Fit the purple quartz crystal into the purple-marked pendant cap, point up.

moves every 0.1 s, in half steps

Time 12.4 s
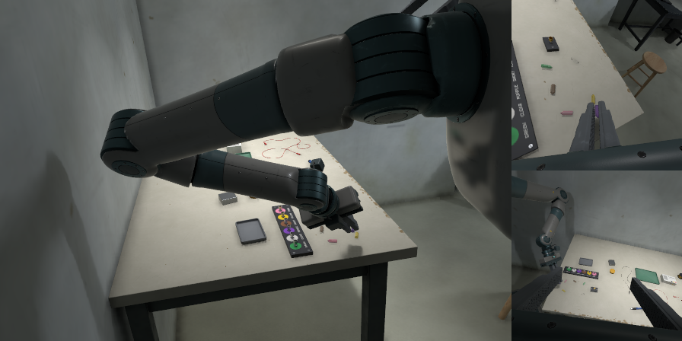C523 R596521514419558490484494599128e693535469 L547636464546570555588456483008e442553412

L469480511472470467500
L467480512471470469500
L467482514471470471500
L465484514469470471500
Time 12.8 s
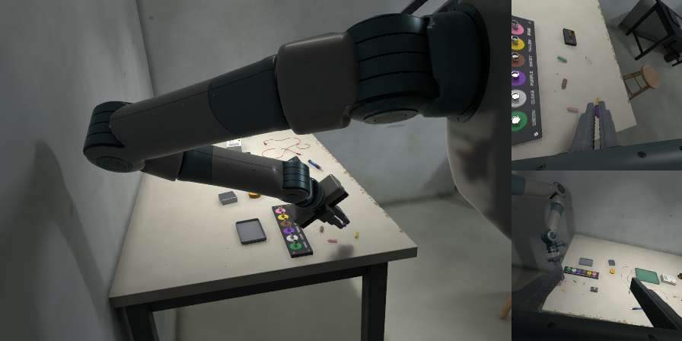C523 R596521514419558490484494599128e693535469 L542634465549570552581442503008e438548406

L463484514469470471500
L463486514469470471500
L461488516469470471500
L461490516469470473500
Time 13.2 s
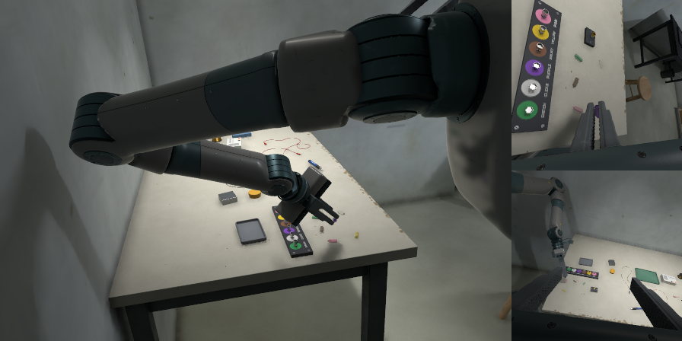C523 R596521514419558490484494599128e693535469 L535632468552571547567431529008e435543402

L461492516467470472500
L461492516467470474500
L461492518467470474500
L461494516467470474500
